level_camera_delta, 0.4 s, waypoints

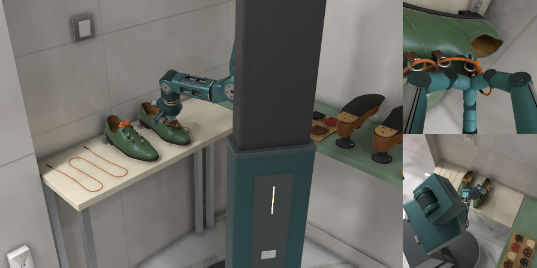R -157 827 1674, -28 51 81, -29 -85 44, 0, tips 0 -7 137, 7 4 137, -7 4 136. Base. Camera 934, -1 49 87, 100 1 0

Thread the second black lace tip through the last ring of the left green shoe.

R505493490500500500513t500493499i506503499m494503500 B500500500
